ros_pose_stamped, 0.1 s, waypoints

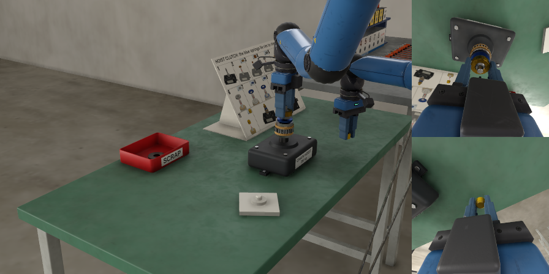R 519 -224 56, 0 0 -100, 0 -100 0, 21. L 564 1 165, 0 0 -100, -39 92 0, 41. Base. Camera -528 917 650, 80 -47 -37, -51 -86 -1
right_pose: {position: {x: 0.5194, y: -0.2242, z: 0.0557}, orientation: {x: 1.000, y: 0.002, z: -0.001, w: 0.001}}
right_gripper: {position: 0.0209}
left_pose: {position: {x: 0.5636, y: 0.0015, z: 0.1647}, orientation: {x: 0.199, y: -0.980, z: 0.000, w: 0.001}}
left_gripper: {position: 0.0410}
base: {forward: 0.0000, left: 0.0000, turn_left: 0.000}

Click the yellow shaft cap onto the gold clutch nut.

right_pose: {position: {x: 0.5191, y: -0.2245, z: 0.0553}, orientation: {x: 1.000, y: 0.000, z: 0.000, w: 0.000}}
right_gripper: {position: 0.0000}
left_pose: {position: {x: 0.5635, y: 0.0008, z: 0.1653}, orientation: {x: -0.099, y: -0.995, z: 0.001, w: 0.001}}
left_gripper: {position: 0.0009}
base: {forward: 0.0001, left: 0.0001, turn_left: 0.000}
